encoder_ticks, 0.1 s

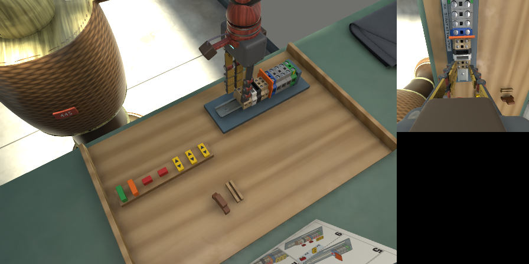R joints -55 18 38 92 -2 30 -44, 351 449 90, 4 2 -100, 98 19 4, 33. Torso joints 261. Camera 738 235 644, -48 12 -87, 33 94 -5
1422,2253,2475,3096,2021,2387,1546,33,261

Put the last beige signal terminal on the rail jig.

1418,2254,2473,3095,2012,2396,1562,58,261
